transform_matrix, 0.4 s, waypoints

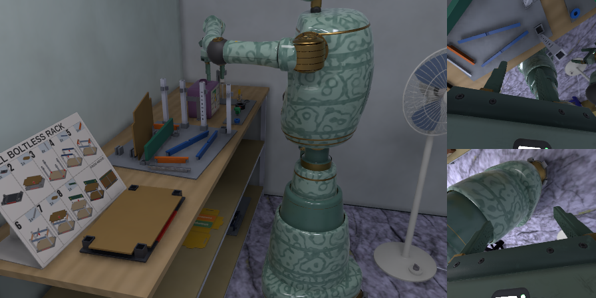R 77 -343 599, -1 49 -87, 1 -87 -49, 110. L 451 -91 1095, -1 1 -100, -76 -66 0, 51. Base. Camera -41 1579 1566, 24 -87 -42, -97 -26 -2
right matrix: 1.000 0.006 -0.005 0.077 0.008 -0.869 0.494 -0.343 -0.001 -0.494 -0.869 0.599; gripper: 0.110
left matrix: 0.655 -0.755 -0.008 0.451 -0.755 -0.655 0.012 -0.091 -0.014 -0.002 -1.000 1.095; gripper: 0.051
base: 0.000 0.000 0.000

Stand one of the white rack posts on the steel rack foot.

right matrix: 1.000 0.006 -0.005 0.077 0.008 -0.870 0.494 -0.342 -0.001 -0.494 -0.870 0.599
left matrix: 0.663 -0.748 -0.004 0.453 -0.748 -0.663 0.004 -0.098 -0.005 0.000 -1.000 1.096
